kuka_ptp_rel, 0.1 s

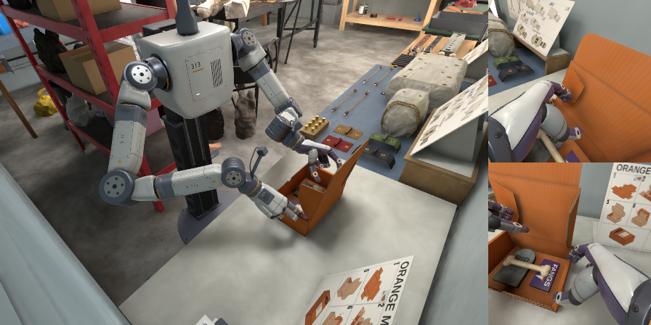R joints 39 41 -55 107 39 -55 68, 552 -79 871, -3 51 -86, 100 0 -3, 76, tips 20 1 124, 25 92 125, 6 91 125, -10 41 65, -21 39 58. L joints 33 16 -52 108 -20 -94 129, 605 79 934, 70 -32 -64, -41 -91 0, 63, tips 15 -8 124, 23 -85 126, 6 -86 125, -10 -40 67, -22 -39 60. Torso joints 707. Base. Camera 901 -546 1555, -57 51 -65, 70 72 -5

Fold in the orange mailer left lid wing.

R: GRIP(73.7)
L: GRIP(63.4)
